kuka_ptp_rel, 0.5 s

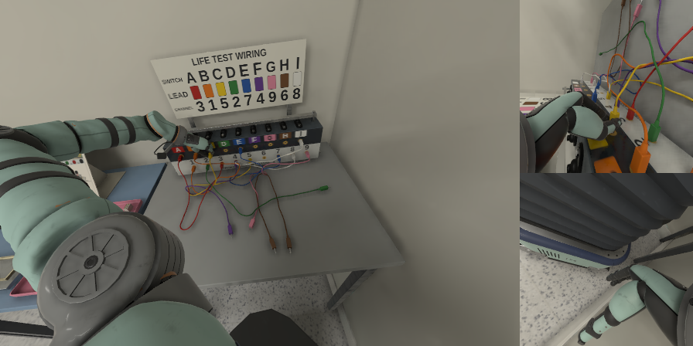R joints -16 13 -16 53 35 -22 -63, 57 -300 382, -21 -42 -88, 50 73 -47, 81, tips 13 -10 103, 18 89 104, 3 90 105. L joints 104 124 -121 94 -43 46 57, 395 591 962, 41 29 -87, -56 83 1, 0, tips 26 -37 102, 13 -51 106, 5 -37 52. Torso joints 218. Base. Head 41 37. Camera 137 55 1346, 51 52 -68, 65 -76 -10

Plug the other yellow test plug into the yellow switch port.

R: PTP_REL {A1 0.06, A2 0.09, A3 -0.14, A4 -0.11, A5 0.23, A6 0.12, A7 -0.11}
L: PTP_REL {A1 -0.63, A2 0.32, A3 1.01, A4 1.17, A5 -0.74, A6 -0.60, A7 1.34}
L: GRIP(0.5)
L: SET_index({index_x 0.0, index_y -0.8, index_z 1.2})
